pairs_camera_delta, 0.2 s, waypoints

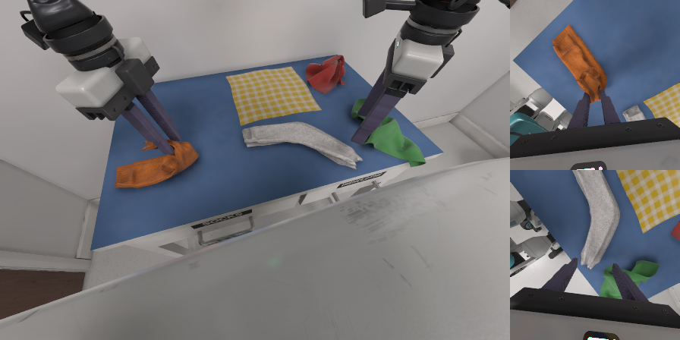R 241 -104 389, -1 53 85, 44 -76 48, 84. L -180 -59 369, 14 53 84, 20 -84 50, 25. Base. Head -19 58. Camera 1137, 0 -53 -85

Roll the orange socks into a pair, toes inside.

R: position x=+0 y=+0 z=+0 | L: position x=-8 y=-7 z=-1 rotation rx=-1.0 ry=+2.9 rz=-7.6 | base forward=+0 left=+0 turn_left=+0.0
